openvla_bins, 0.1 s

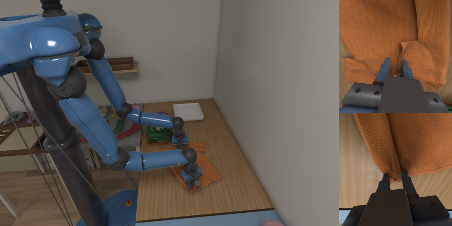R 122 380 1032, 14 82 56, 89 -35 29, 32. L 79 247 1250, 15 84 52, -99 10 12, 30. Camera 895, -5 -85 -53

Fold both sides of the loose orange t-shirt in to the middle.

132 127 130 128 128 128 88 132 129 128 128 128 128 82
